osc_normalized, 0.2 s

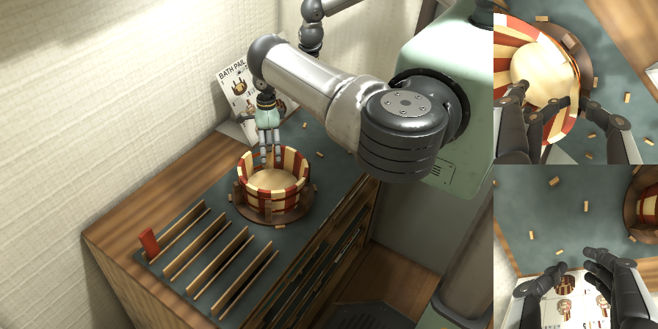R 563 -262 199, 0 0 -100, 3 100 0, 24, tips 0 -22 145, 23 20 146, 0 20 146, -23 20 146. L 554 -40 134, -10 10 -99, 72 -67 -14, 9, tips 0 13 145, 23 -77 145, 0 -14 146, -23 -78 145. Base. Camera -62 683 951, 51 -52 -68, -74 -67 -5

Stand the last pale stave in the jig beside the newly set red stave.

[0.000, 0.000, 0.000, 0.000, 0.000, 0.000, 0.62, 0.000, 0.000, 0.000, 0.000, 0.000, 0.000, 0.000, 0.000, 0.000, 0.000, 0.000, 0.000, 0.000, 0.000, 0.000, 0.000, 0.000, 0.000, 0.79, 0.000, 0.023, 0.002, 0.000, 0.000, 0.000, 0.000, -0.025, 0.003, 0.000, 0.000, 0.000, 0.000, 0.000, 0.000]
